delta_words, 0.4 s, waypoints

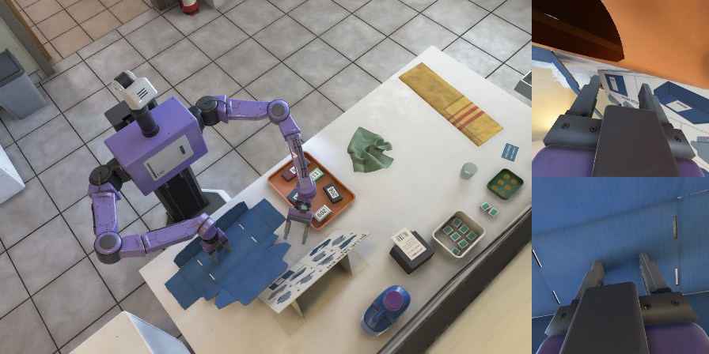R -311 1618 556, 18 96 -21, -76 0 -65, 60. L -11 1594 603, -27 48 -84, 95 0 -31, 66. Base. Camera 1637, -7 87 49, 100 8 0

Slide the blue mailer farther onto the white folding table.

R down 2 near 1 tipaway 1 cw 1 open 1 L left 59 down 2 away 1 tipnear 3 cw 5 tipleft 1 B500500500
